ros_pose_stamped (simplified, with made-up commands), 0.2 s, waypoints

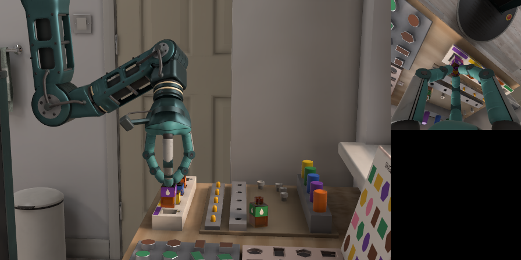R 339 -96 102, 0 0 -100, -9 100 0, 14, tips 0 -16 152, 13 7 152, -13 8 152. Base. Camera 471 -1232 422, -7 98 -19, 100 7 0
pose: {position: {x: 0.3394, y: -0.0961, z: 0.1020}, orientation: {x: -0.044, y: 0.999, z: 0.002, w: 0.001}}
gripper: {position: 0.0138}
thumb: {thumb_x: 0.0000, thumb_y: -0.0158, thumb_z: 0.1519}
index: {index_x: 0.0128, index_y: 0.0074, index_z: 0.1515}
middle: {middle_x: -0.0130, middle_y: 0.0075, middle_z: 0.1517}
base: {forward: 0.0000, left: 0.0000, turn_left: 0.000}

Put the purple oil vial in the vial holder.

pose: {position: {x: 0.3393, y: -0.0971, z: 0.0985}, orientation: {x: -0.045, y: 0.999, z: 0.001, w: 0.000}}
gripper: {position: 0.0000}
thumb: {thumb_x: 0.0000, thumb_y: -0.0098, thumb_z: 0.1489}
index: {index_x: 0.0078, index_y: 0.0014, index_z: 0.1486}
middle: {middle_x: -0.0070, middle_y: 0.0025, middle_z: 0.1481}
base: {forward: -0.0002, left: 0.0000, turn_left: 0.000}
